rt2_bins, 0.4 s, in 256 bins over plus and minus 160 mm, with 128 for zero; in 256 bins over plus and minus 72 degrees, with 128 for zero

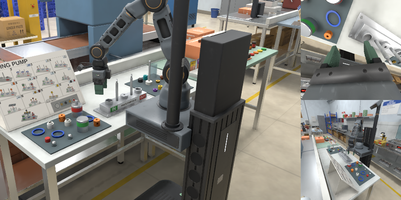R 359 181 141, 0 -1 -100, 60 -80 1, 66. Base. Camera -704 1056 730, 59 -69 -43, -75 -66 4

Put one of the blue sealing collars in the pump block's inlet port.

0 130 181 68 128 128 132 76 128 128 128
